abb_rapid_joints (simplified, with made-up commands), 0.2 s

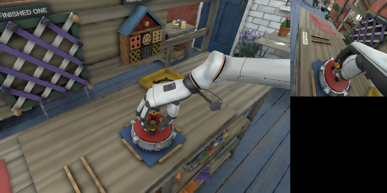R joints 10 -5 119 35 61 -103, 549 78 127, 10 13 -99, 65 74 16, 28, tips 22 42 176, 34 91 178, 9 91 177, -14 57 94, -30 55 85. Torso joints 403. Base. Camera 238 390 614, 59 -51 -63, -63 -77 3
MoveAbsJ [9.9,-5.5,118.8,35.4,61.1,-103.1], v10, fine, tool0;
g_MoveTo 27.7;
Set_thumb [21.6,42.0,176.1];
Set_index [34.0,90.7,178.0];
Set_middle [8.6,91.4,177.5];
Set_ring [-14.0,56.9,94.2];
Set_little [-30.4,55.2,84.9];
Set_torso [403.3];
Set_base [0.0,0.0,0.0];

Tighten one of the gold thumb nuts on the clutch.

MoveAbsJ [10.0,-5.4,118.9,35.6,61.0,-103.3], v10, fine, tool0;
g_MoveTo 20.2;
Set_thumb [21.6,45.4,176.1];
Set_index [34.0,85.7,178.0];
Set_middle [8.6,88.1,177.4];
Set_ring [-14.1,56.9,94.2];
Set_little [-30.1,55.2,85.1];
Set_base [0.1,-0.1,0.0];
